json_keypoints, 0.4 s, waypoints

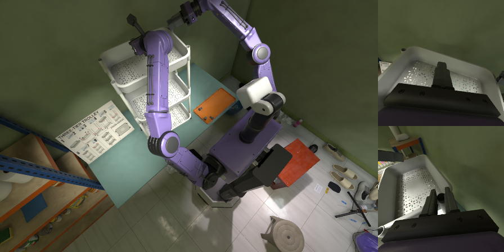R 654 -104 739, 47 79 -39, 86 -51 0, 21. L 624 117 780, 89 0 -45, 0 -100 0, 0. Base. Camera 10 379 1259, 33 -29 -90, -70 -72 -2
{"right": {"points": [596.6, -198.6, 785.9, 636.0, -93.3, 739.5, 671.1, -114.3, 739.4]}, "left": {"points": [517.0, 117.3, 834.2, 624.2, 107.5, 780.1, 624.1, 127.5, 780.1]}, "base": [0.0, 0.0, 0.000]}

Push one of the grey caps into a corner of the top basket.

{"right": {"points": [601.5, -197.5, 778.9, 649.2, -98.1, 730.5, 666.4, -108.5, 730.4]}, "left": {"points": [519.9, 116.9, 833.4, 627.0, 107.1, 779.1, 627.0, 127.1, 779.2]}}
